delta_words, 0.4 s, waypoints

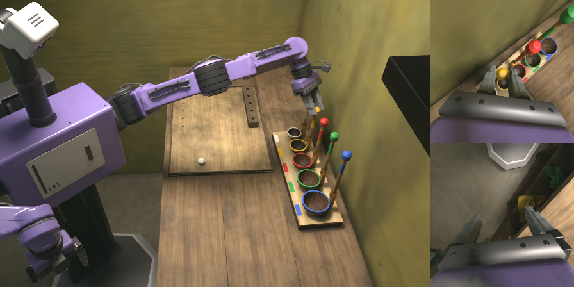R -369 876 443, 0 100 0, 73 0 68, 94. L 339 830 1010, 41 82 -40, -70 0 -71, 30. Base. Camera 1058, 0 70 71, 100 0 0

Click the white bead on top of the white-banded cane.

R right 0 L right 1 up 9 open 16
